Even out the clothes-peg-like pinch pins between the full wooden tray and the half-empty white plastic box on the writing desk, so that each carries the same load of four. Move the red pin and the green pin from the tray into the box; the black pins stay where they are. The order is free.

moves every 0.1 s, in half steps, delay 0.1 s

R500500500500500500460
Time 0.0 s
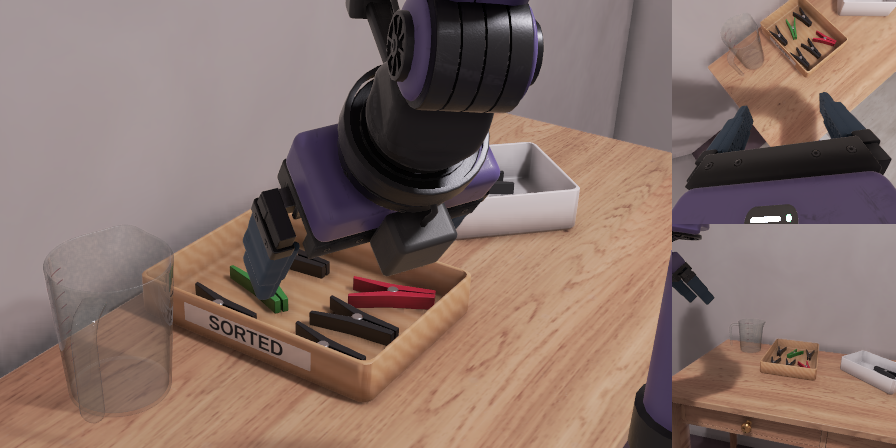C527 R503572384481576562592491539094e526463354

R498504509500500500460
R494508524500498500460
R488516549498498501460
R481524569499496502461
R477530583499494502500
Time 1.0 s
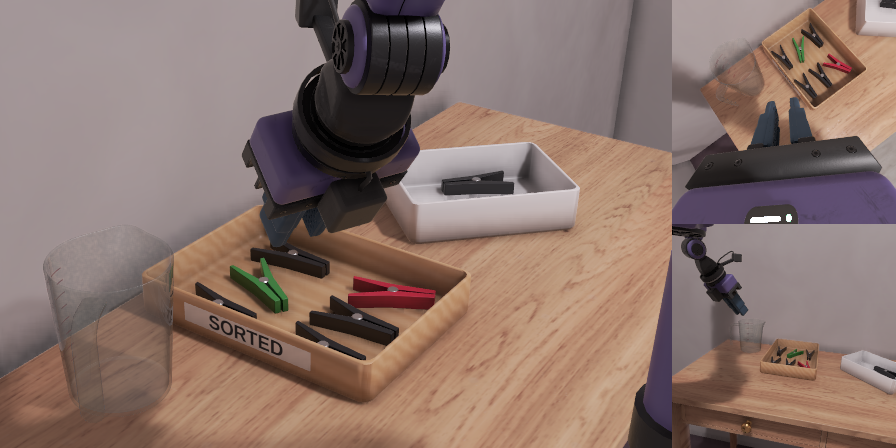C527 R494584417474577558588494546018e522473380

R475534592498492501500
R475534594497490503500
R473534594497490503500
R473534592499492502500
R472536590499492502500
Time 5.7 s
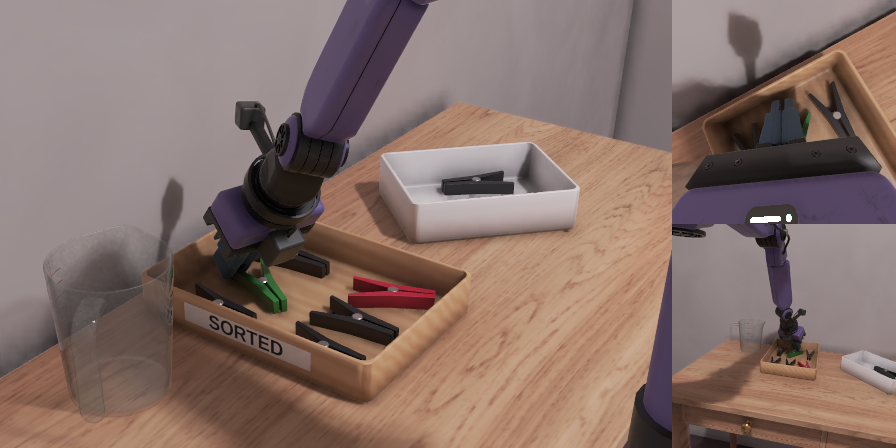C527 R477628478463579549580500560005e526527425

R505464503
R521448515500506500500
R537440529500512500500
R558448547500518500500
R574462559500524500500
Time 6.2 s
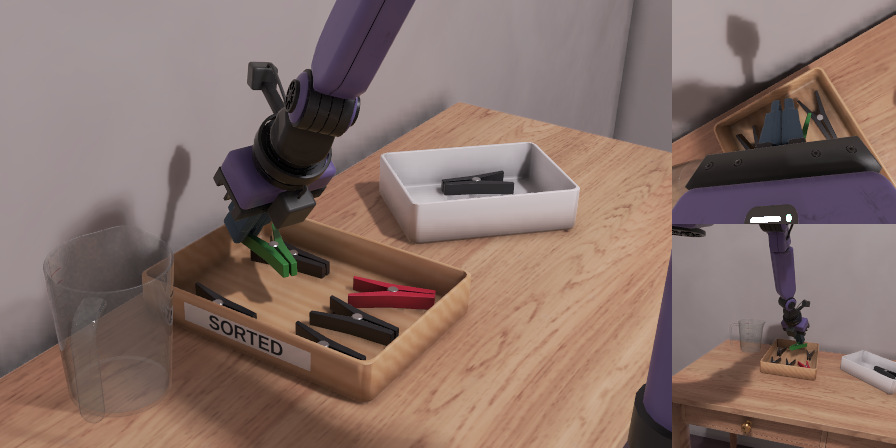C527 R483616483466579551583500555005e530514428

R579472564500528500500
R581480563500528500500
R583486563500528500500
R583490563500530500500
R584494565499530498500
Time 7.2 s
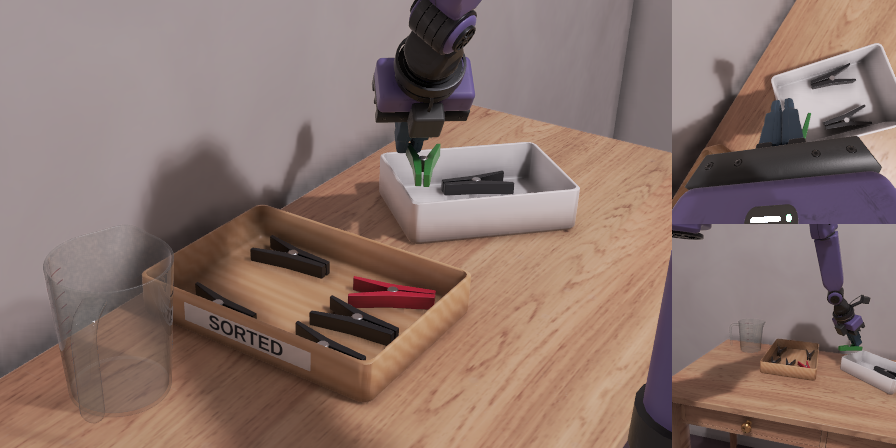C527 R528609518498579561600500504005e545513444

R546520533502516499500
R524524519
R511518510500502500500
hold
hold
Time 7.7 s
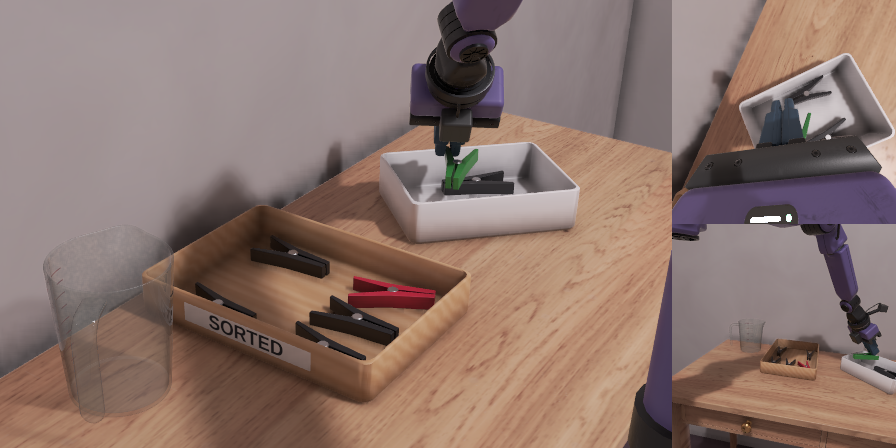C527 R537614524504579562600500494005e548520445

hold
R498516501500498500500
R498534501500496500500
R498540501500496500500
R498538501500496500500
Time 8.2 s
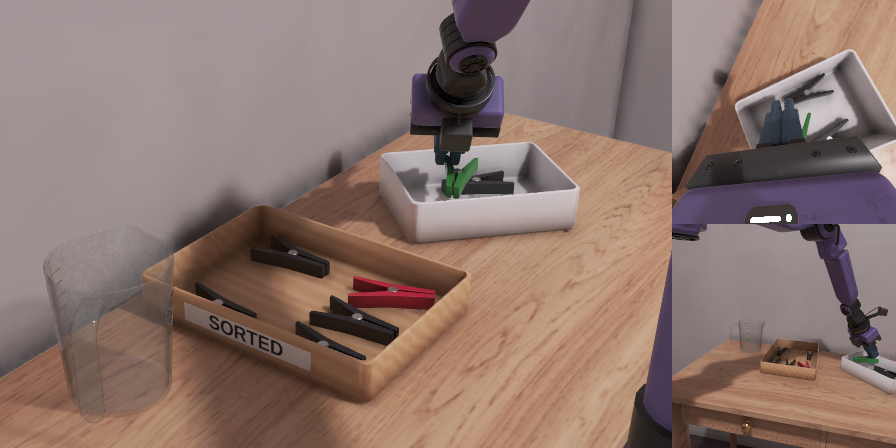C527 R537619524503579562600500496005e548527445

R498532501
R500526500
R500520500
R500518500500500500510
R500510500500500500508
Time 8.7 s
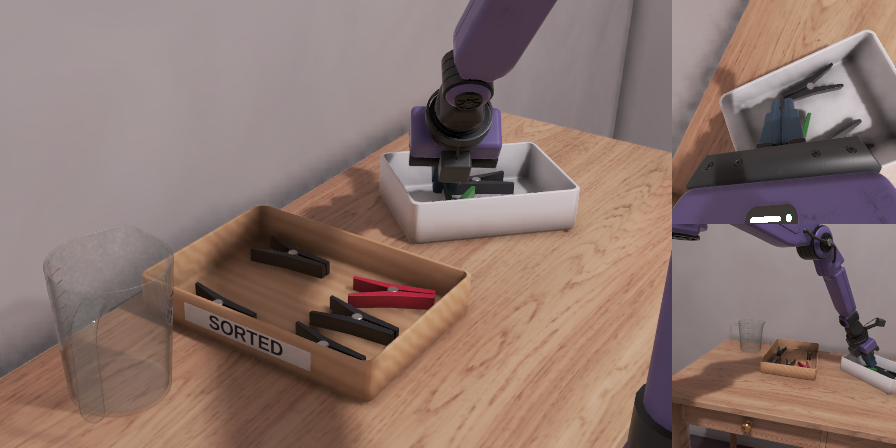C527 R536627524502579562600500497005e549535443

hold
R500500500
hold
hold
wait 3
R499482498
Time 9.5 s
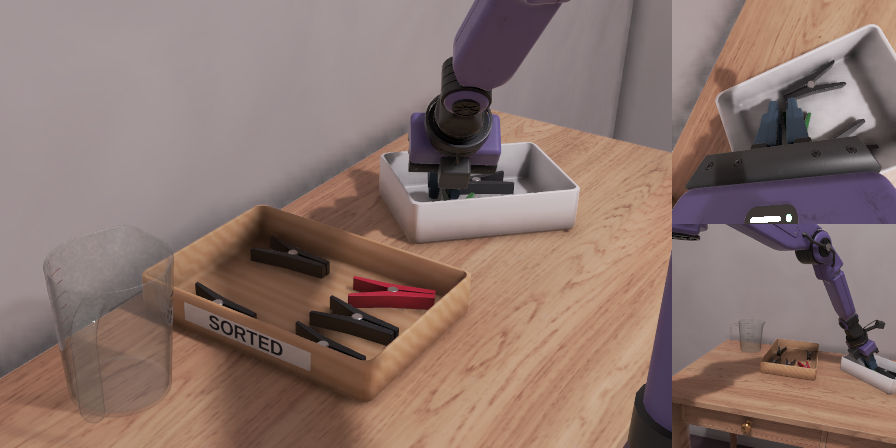C527 R536628524502579562600500497013e549536443

R497464497500498500500
R494462491500494500500
R492472486502492499500
R491476482502490499500
R490476480502488499500
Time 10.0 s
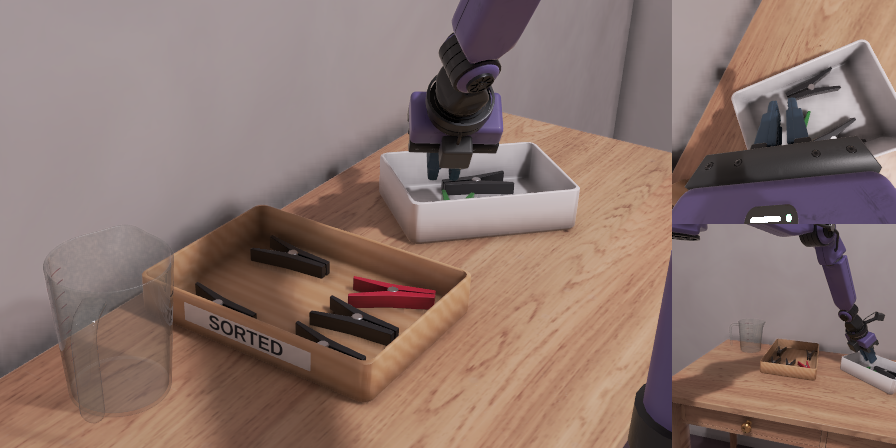C527 R535620522499578562600500502013e549523445

R491478482500490500500
R493488489500494500500
hold
Re492496502
R500500500
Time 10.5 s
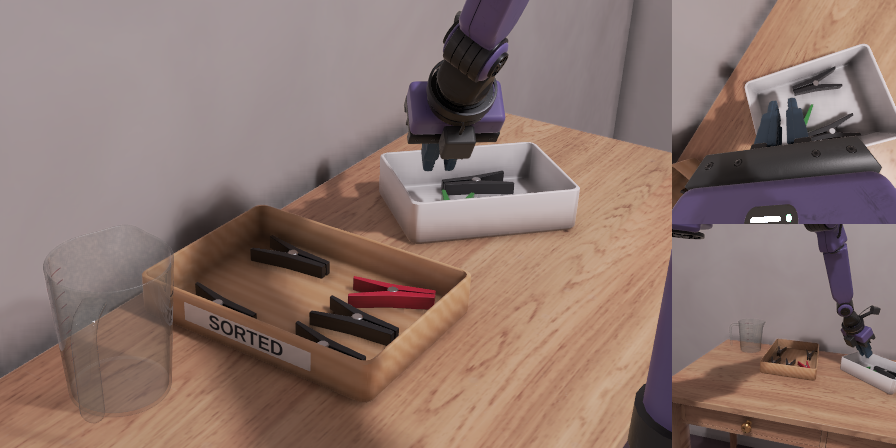C527 R533616519495578563600500508013e550518445

Re487496499
hold
Re489500497
hold
Re490502492
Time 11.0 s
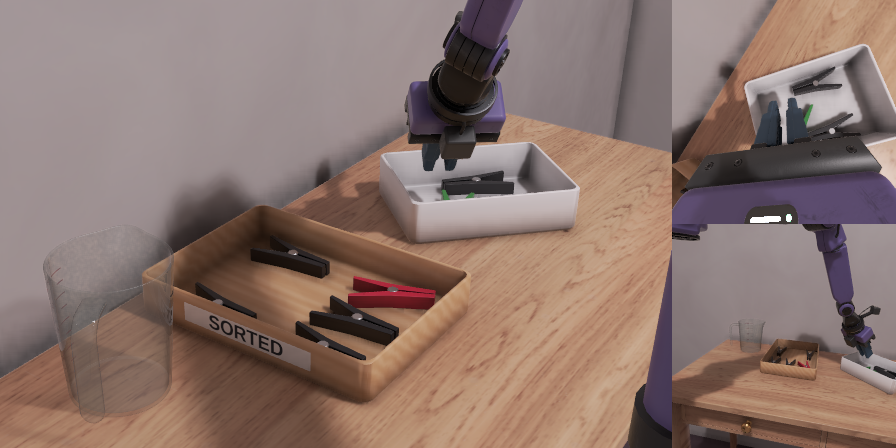C527 R533616519495578563600500508013e547518445

hold
Re489506489
hold
Re490508486
Re491512484
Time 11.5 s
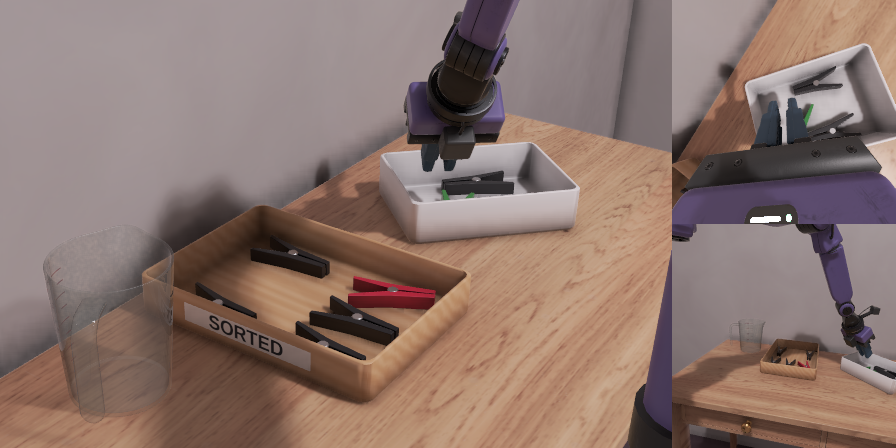C527 R533616519495578563600500508013e544519442

hold
Re497510488
hold
Re497508488
hold
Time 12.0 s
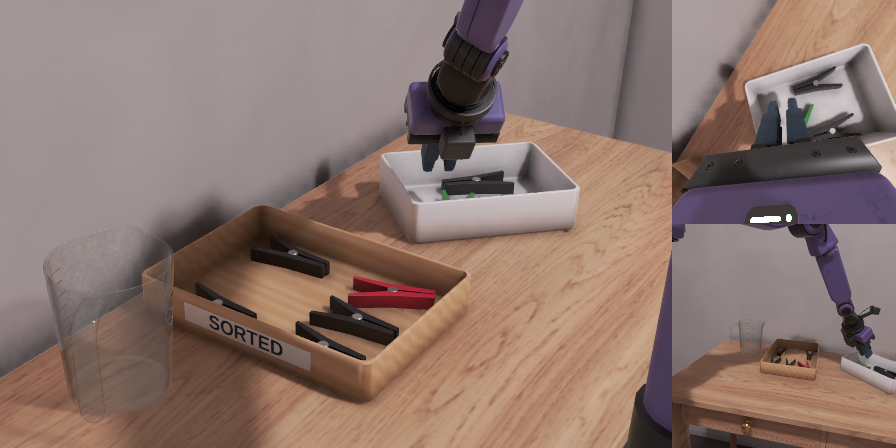C527 R533616519495578563600500508013e543522439

hold
Re498506494
hold
hold
hold
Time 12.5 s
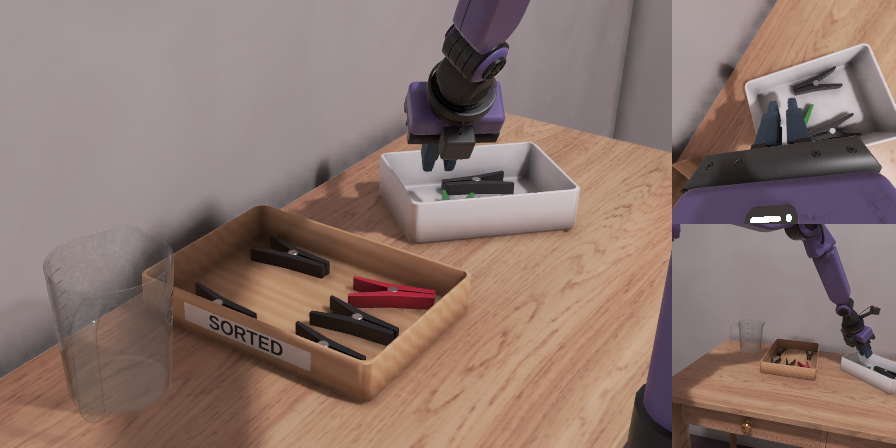C527 R533616519495578563600500508013e543523438

hold
Re498506492
hold
hold
hold
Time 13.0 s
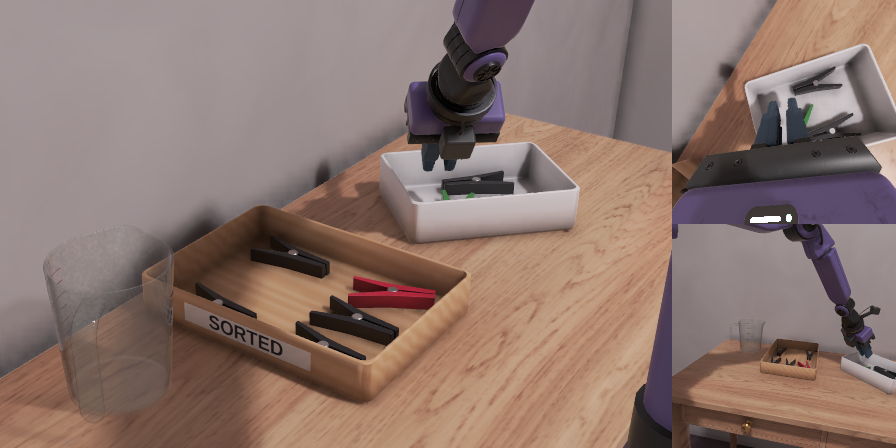C527 R533616519495578563600500508013e542523437

hold
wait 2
Re498504494
hold
hold
R496496493500494500503
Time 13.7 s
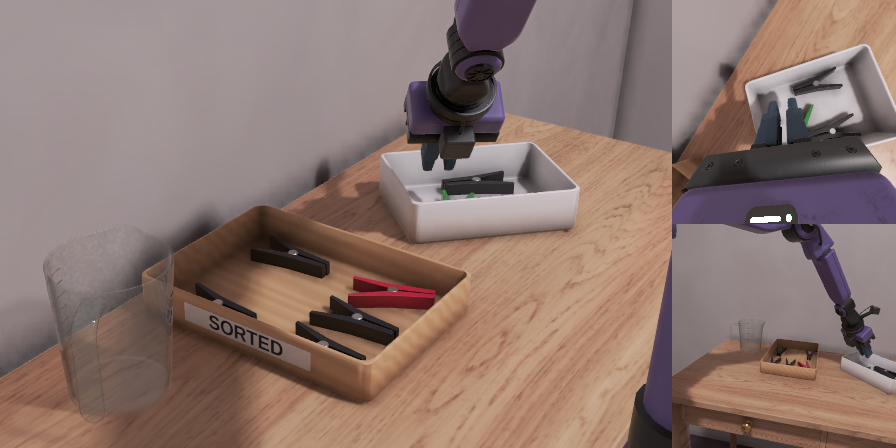C527 R533616519495578563600500508013e542524436

R482488472502482501500
R473482453504472501500e494484456
R469482446504466501500e499478459
R468482442506460500500
R466490441504460501500
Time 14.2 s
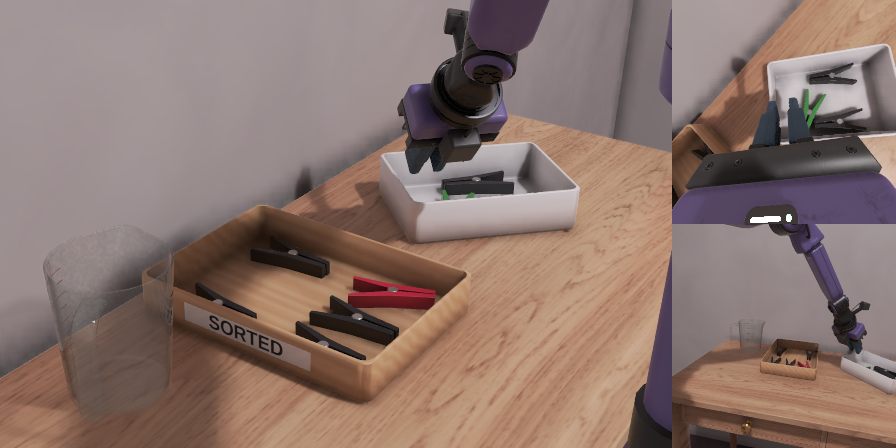C527 R527613509480576562595500530016e541521428

R470494442504462501500
R468496442505464503500e508480485
R468496442503464503500e508474500
R470496442503464503500e510474506
R468500442503462503500e508480508
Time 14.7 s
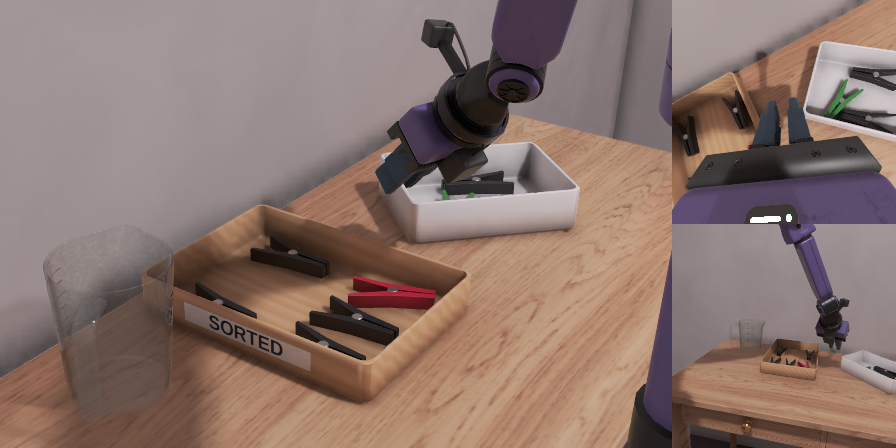C527 R517611491455572553576500564016e543514422

R468502442503462503500e507490504
R470504442503464503500e506498500
R470512442503464505500
R473518447501466504500
R481526462501478502500
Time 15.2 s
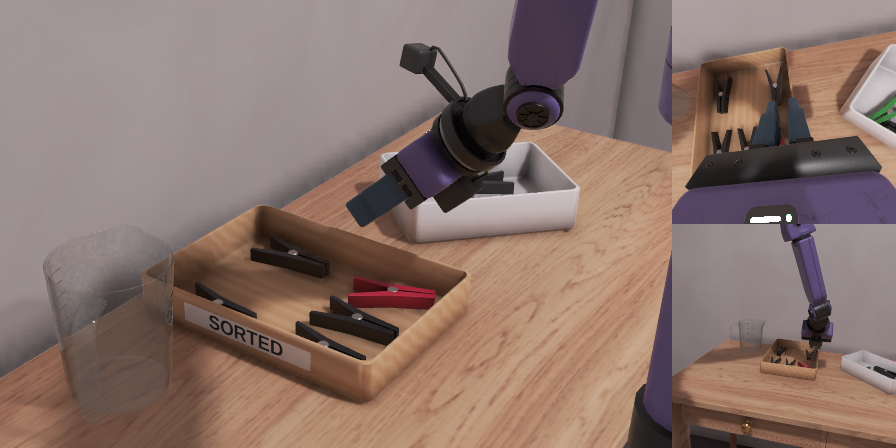C527 R509613475437569536550500587016e545514422

R490528480501490502500
R496518493
R500506500
hold
hold
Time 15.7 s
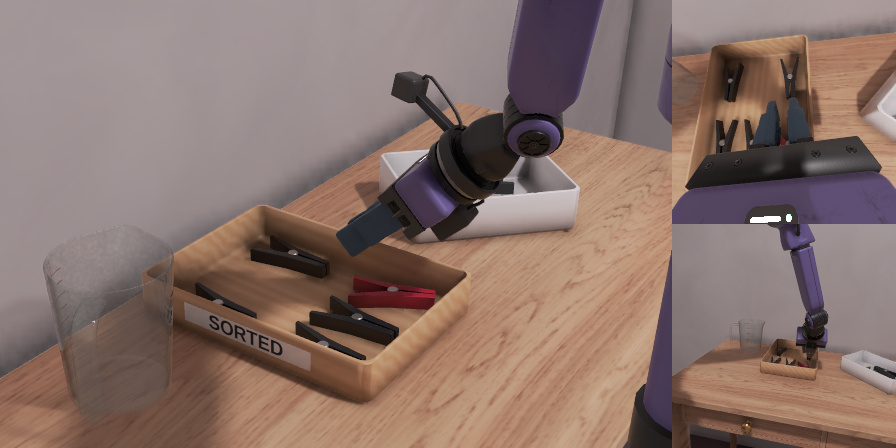C527 R508617472435568534546500589016e545518423

R502518499499500496500
R502536499496500493500
R502540499496500493500
R502534499
R500530500499500498500
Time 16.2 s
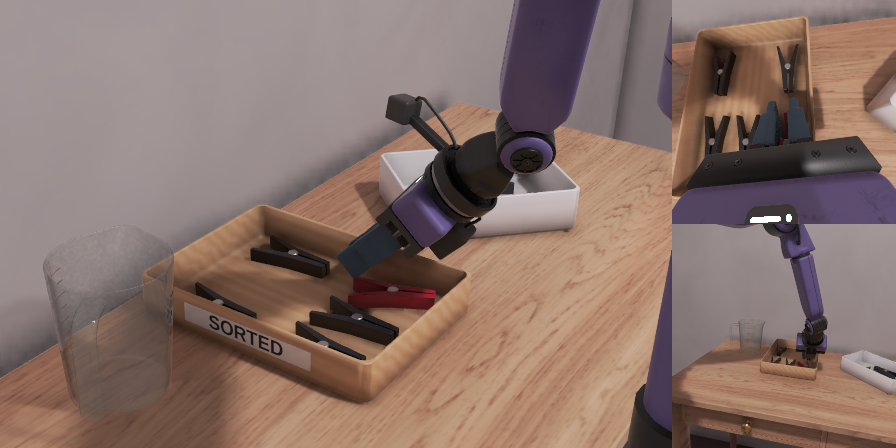C527 R508625472438572532546500589016e544524424

R500524500
R502514499
R500504500
hold
R500500500500500500496
R500500500
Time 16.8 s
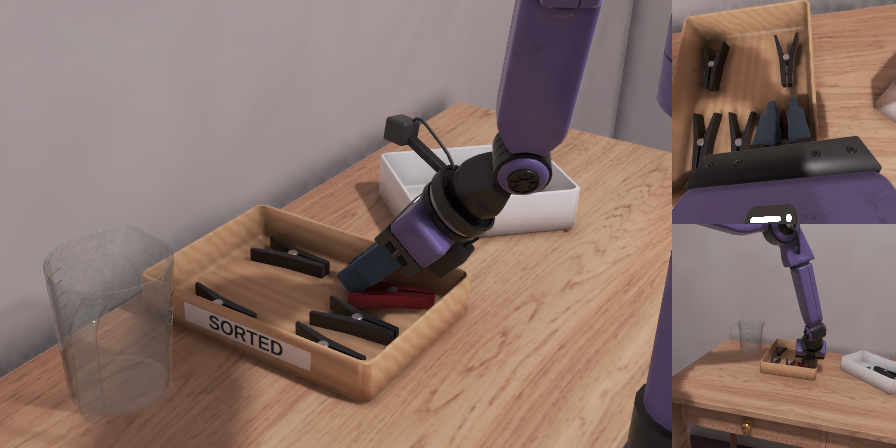C527 R508628472438572532546500589016e544527424

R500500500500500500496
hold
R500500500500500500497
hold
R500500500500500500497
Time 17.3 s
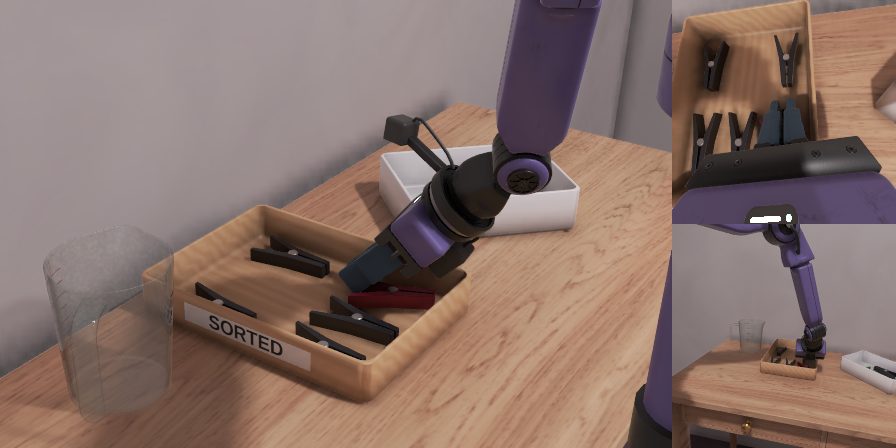C527 R508628472438572532546500589008e544527424

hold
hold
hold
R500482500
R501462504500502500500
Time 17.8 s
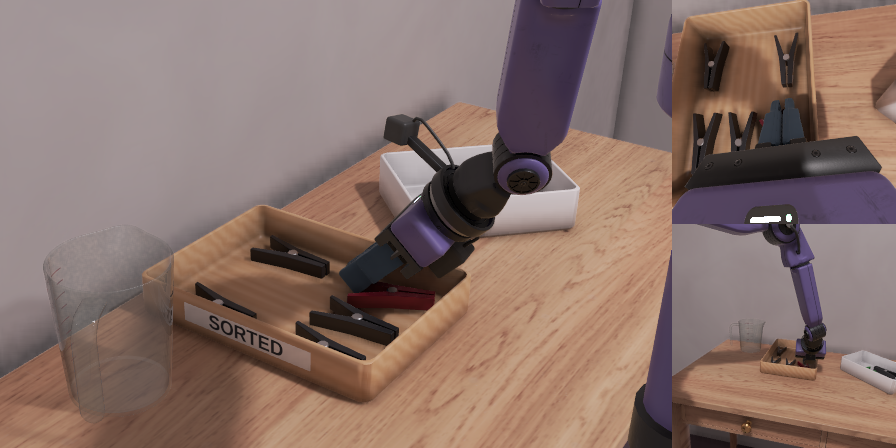C527 R508627472438572532546500589006e544525424

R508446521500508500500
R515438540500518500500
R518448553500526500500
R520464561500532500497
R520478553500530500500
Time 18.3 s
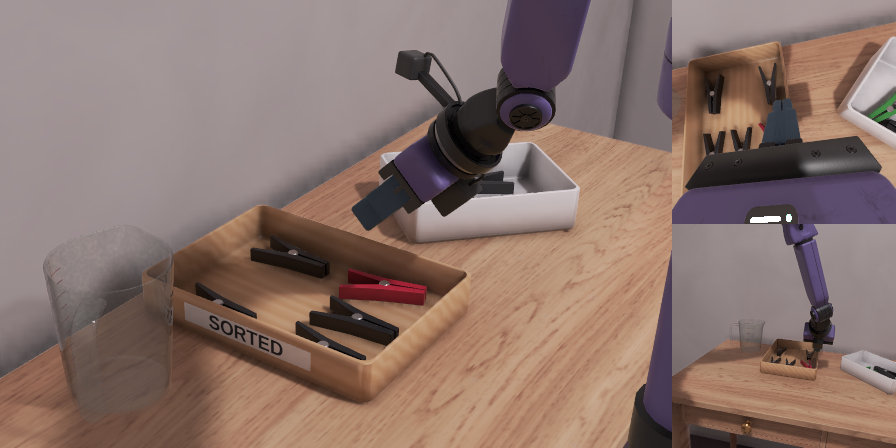C527 R512613484446572543562500578001e544514424

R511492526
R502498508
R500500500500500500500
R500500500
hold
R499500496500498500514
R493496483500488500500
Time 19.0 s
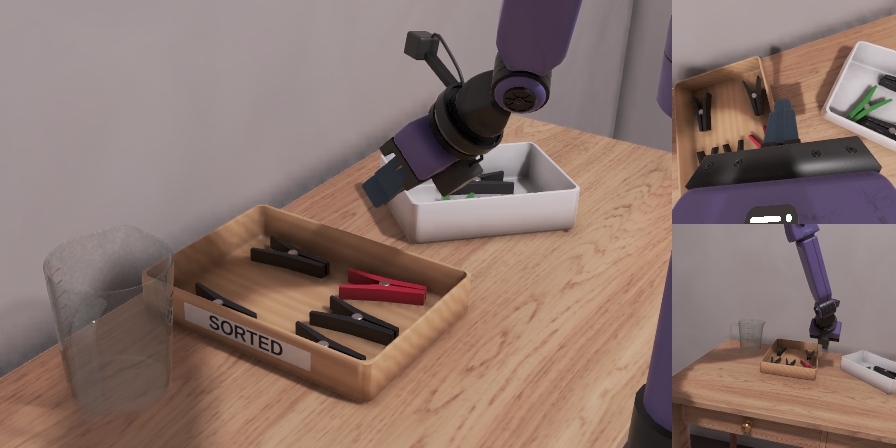C527 R513612487449572547567500574000e544514424

R486494473499478498500
R482494465498472499500
R481496462498466499500
R484496463499464498500
R484498463499464498500
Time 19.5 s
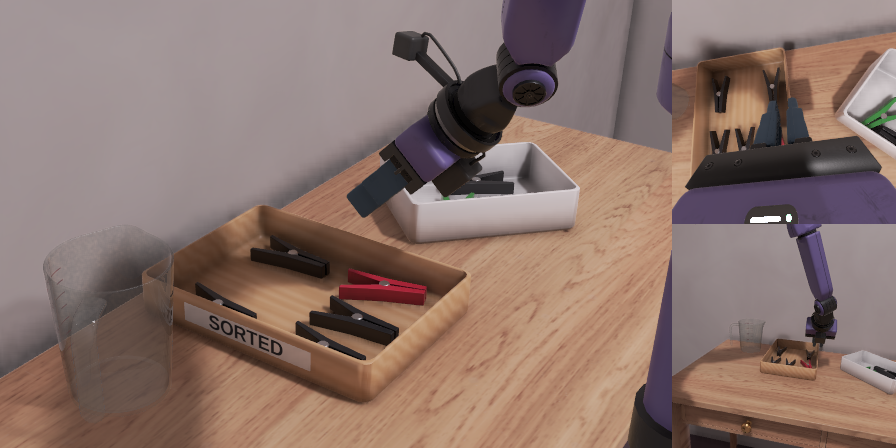C527 R510611479440573532547500588014e545510426

R486502464498464499500
R486508464497464497500
R487518468499464496500
R488526472499466498500
R495532483500476500500
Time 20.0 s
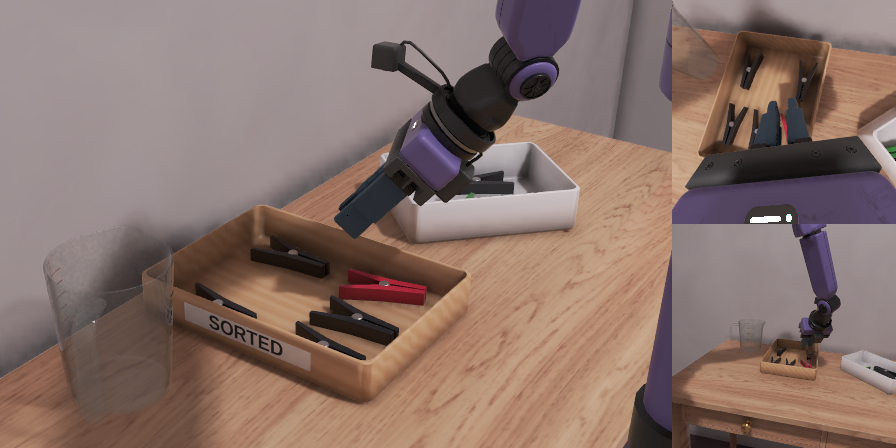C527 R506613469435575509514500599014e544513430

R498530492500484500500
R499516498
R500504500
hold
hold
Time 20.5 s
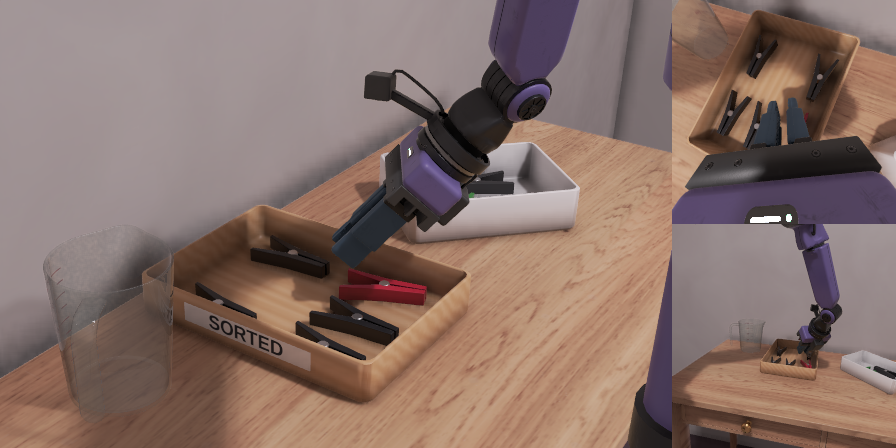C527 R505618467434575502504500600014e545517432

R500516500
R500532500
R501536502
R501532502
R500528500
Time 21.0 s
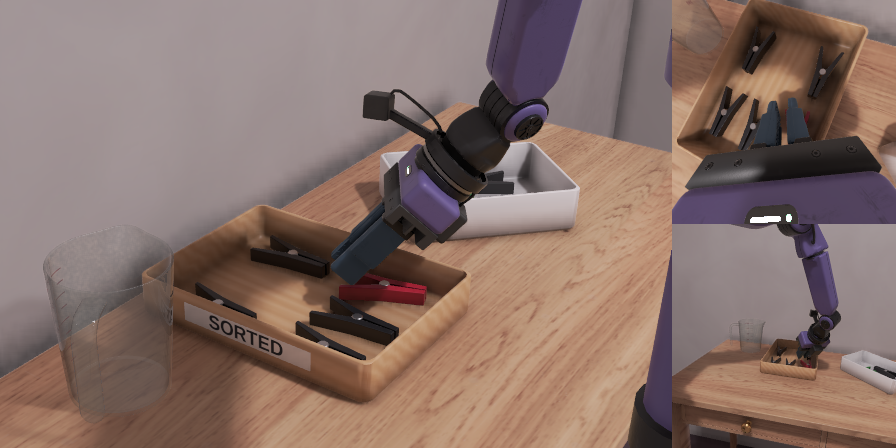C527 R505624467434575502504500600014e545524432

R500522500
R500512500
hold
hold
R500500500500500500496
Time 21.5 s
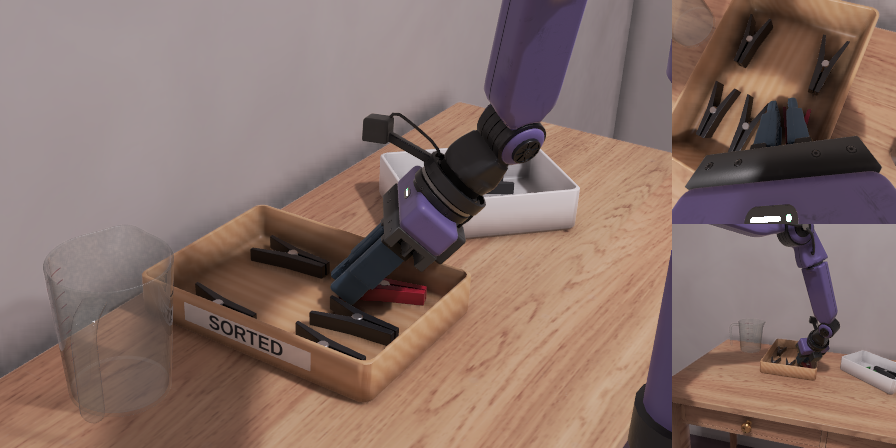C527 R505628467434575503504500600014e545527432

hold
R500500500500500500496
R500500500500500500497
R500500500500500500497
hold
hold
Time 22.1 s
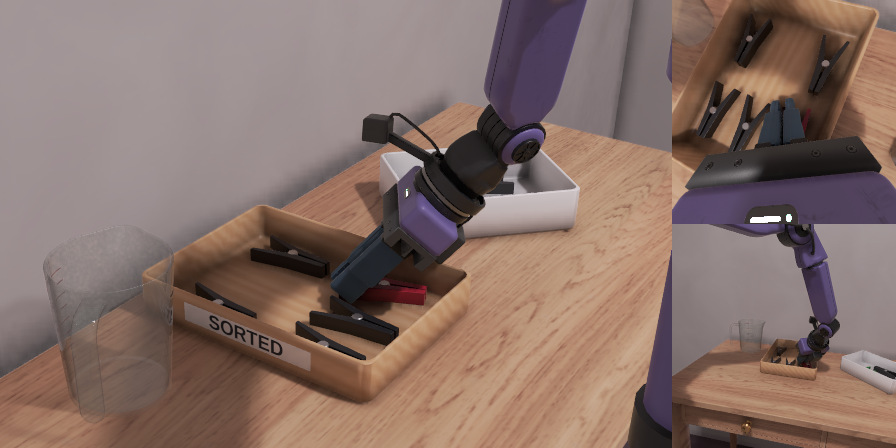C527 R505628467434575503504500600007e545527432

hold
R500482500500500500497
R501462502
R504442514499506498500
R509428525499512498500e502438491
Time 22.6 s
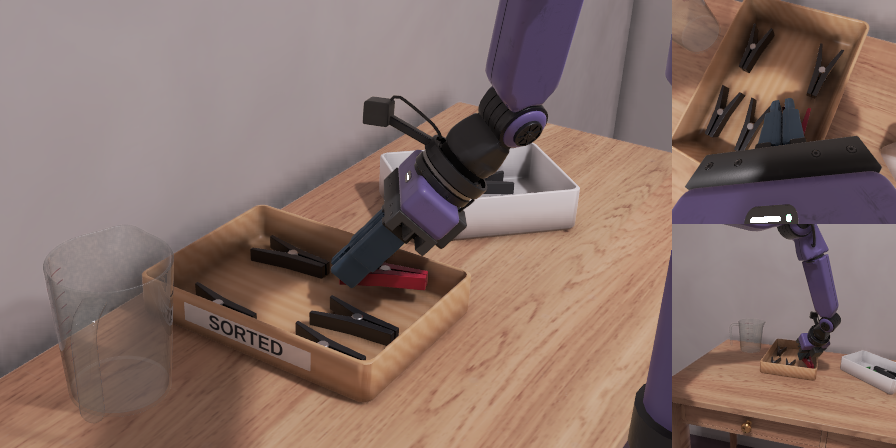C527 R506621469435576504506500600006e545519432

R513434540500522500500
R516450554501530502500
R517464557500534500500
R518474559500536500500
R517482557500534500500
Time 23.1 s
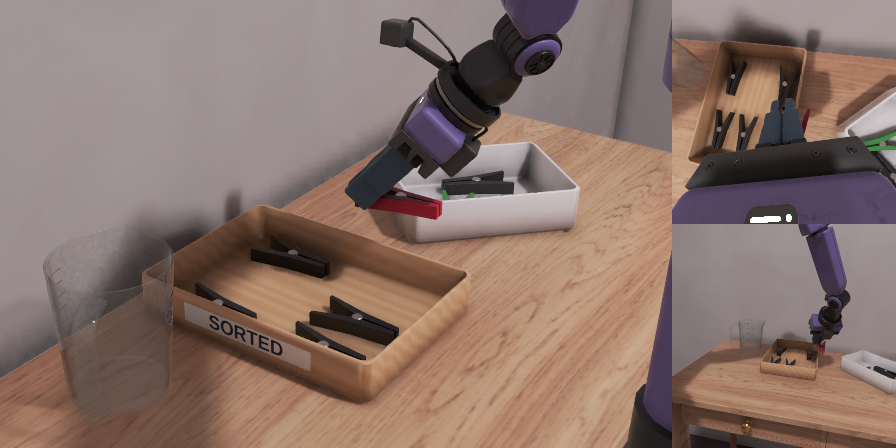C527 R510608482438576522533500594006e546509431

R520484559500534500500
R519488557500534500500
R519490557500536500500
R519494557502536499500
R521496556502534499500
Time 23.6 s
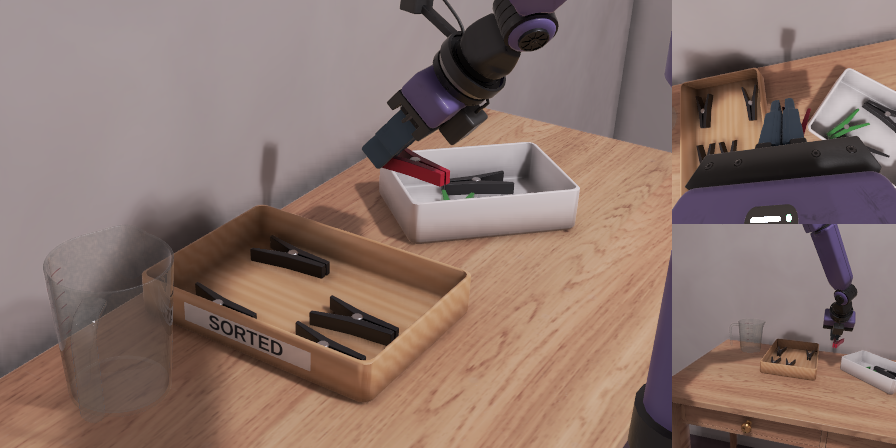C527 R515604498449576541563500578006e546509432

R521498556500534500500
R521500554500534500500
R521502554500534500500
R521504554500534500500
R521508554500536500500
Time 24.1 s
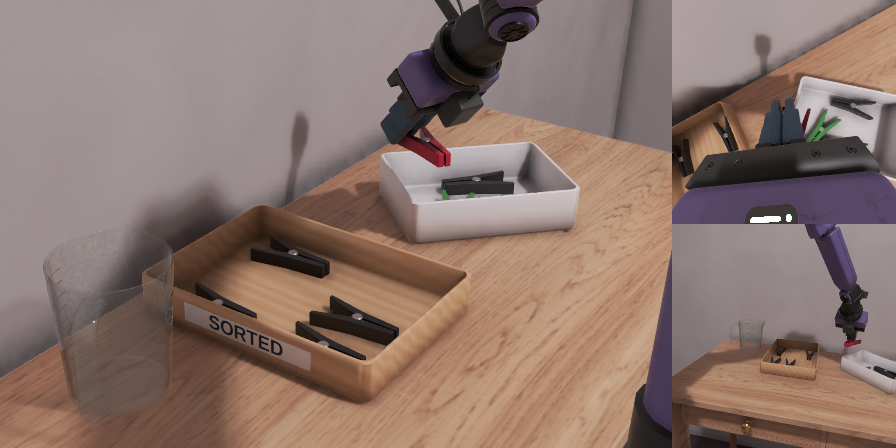C527 R521605514465576555584501554006e545513436

R522514552500534500500
R519522547502530499500
R517532541501526498500
R510536528500518500500
R507534512
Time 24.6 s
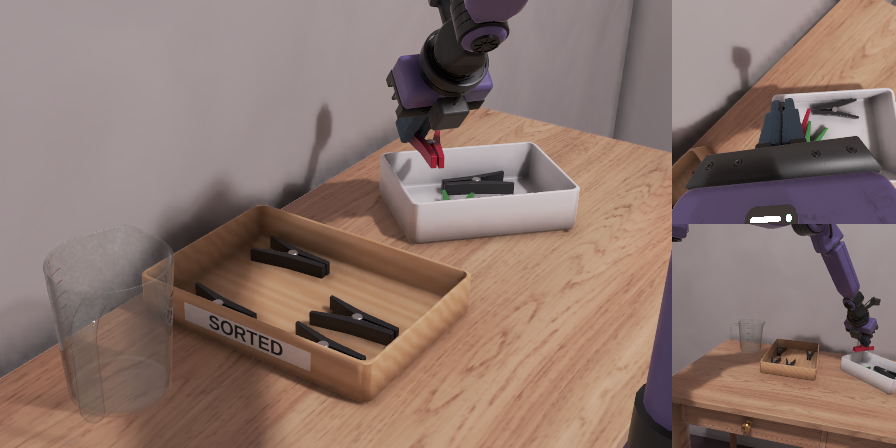C527 R526612526481576563596500529006e546522442

R499522502
R498508501
hold
hold
R501516502502502499500
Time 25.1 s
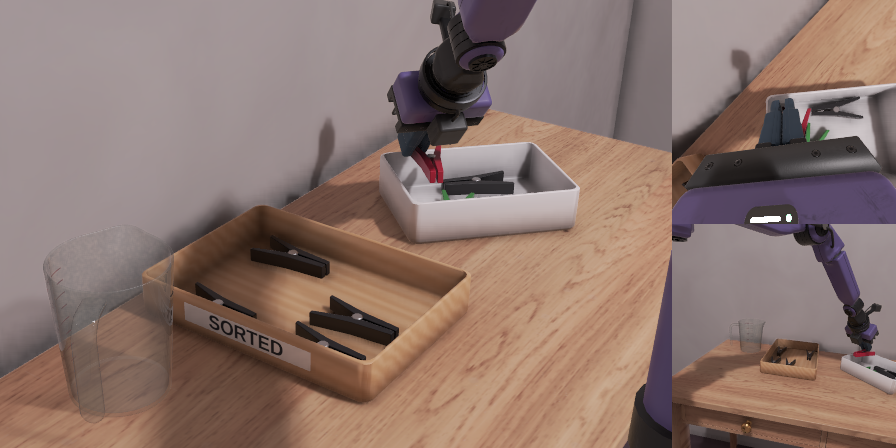C527 R526615526481575563596500529006e546525442

R501532502506502500500
R500540500507502502500
R498540501507502502500
R501532502
R498526501
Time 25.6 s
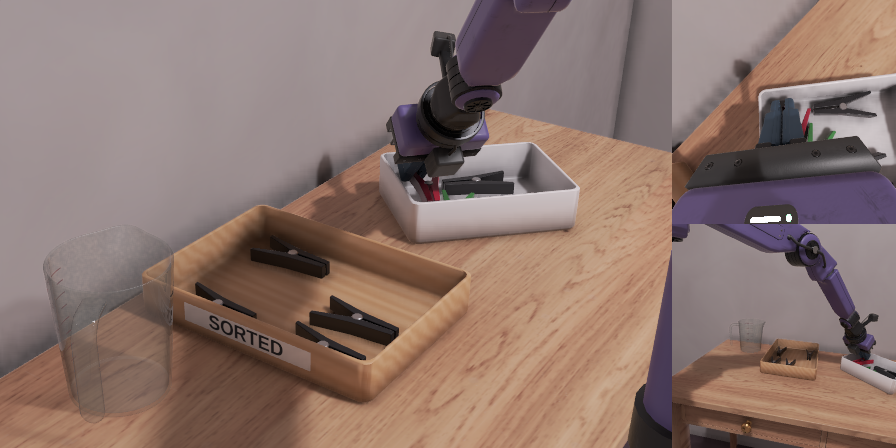C527 R526625526481572567596500527006e546539438

R501520502
R500520500500500500507
hold
R499504498
hold
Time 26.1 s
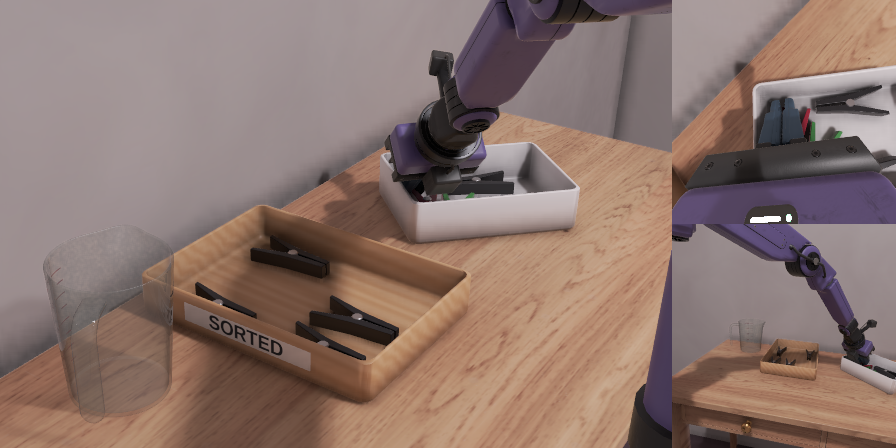C527 R526628526481572567596500527013e547543438

hold
hold
R500484500
R500466500
R499442498
R503424495500500500540
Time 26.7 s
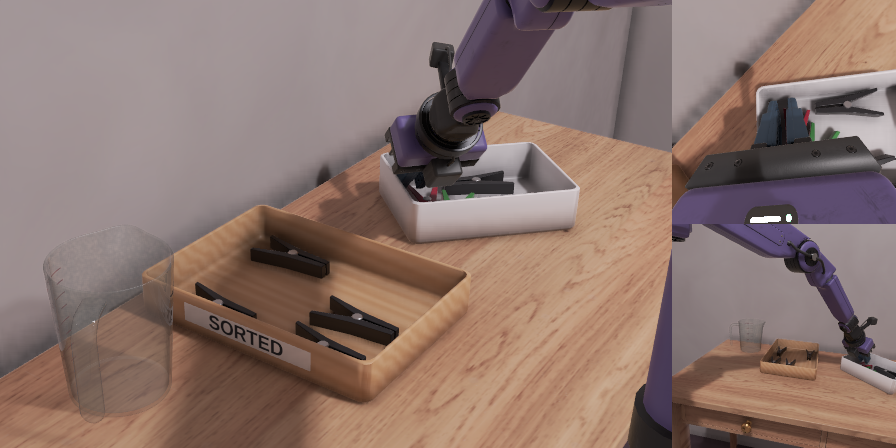C527 R526623526481572567596500527013e545536438

R503420489502500501540
R506422482504500501540
R507428473506500500540
R513438463507500502518e497450451
R512452461507500502500e502458454
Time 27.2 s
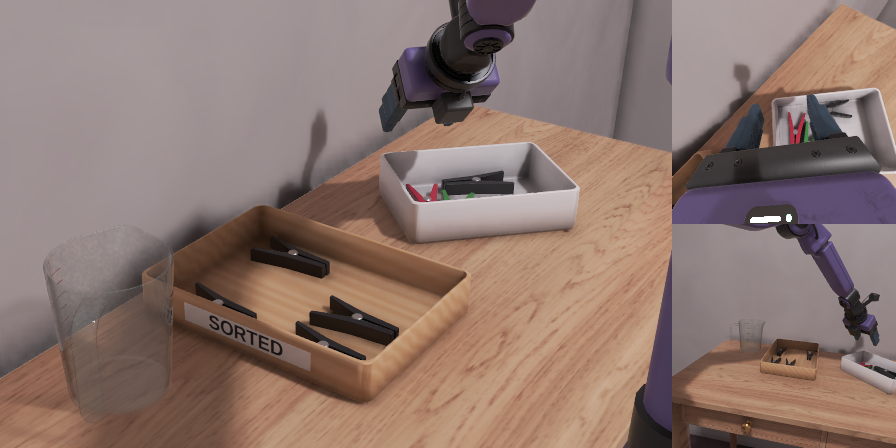C527 R527602521480569570596500528069e542518428

R512468468e503470464
R508484477
R506494490
hold
hold
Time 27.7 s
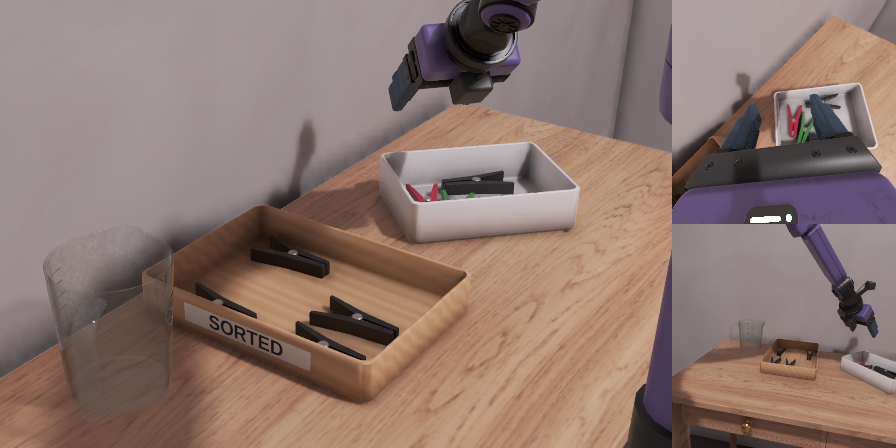C527 R529595515480567571596500528070e543514422

hold
hold
hold
hold
hold
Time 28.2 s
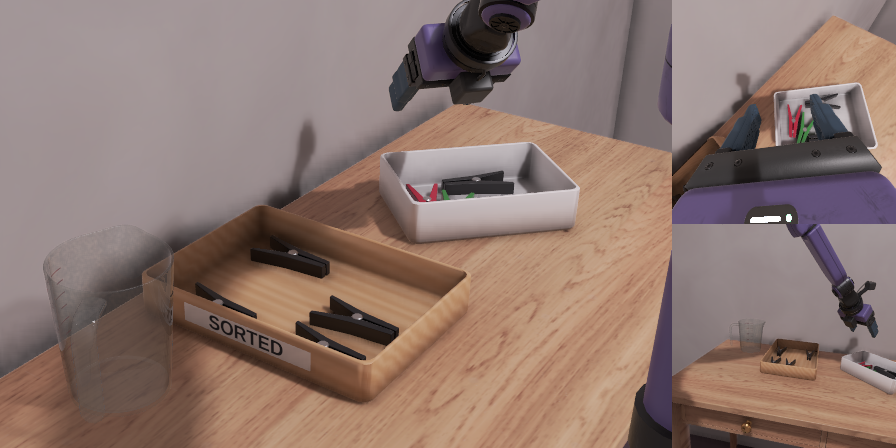C527 R529596515480567571596500528070e543514423

hold
hold
hold
hold
hold
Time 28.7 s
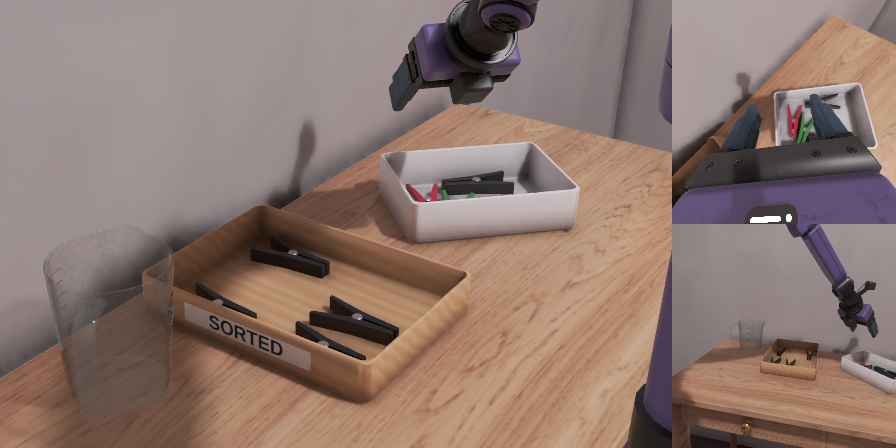C527 R529596515480567571596500527070e543514423

done
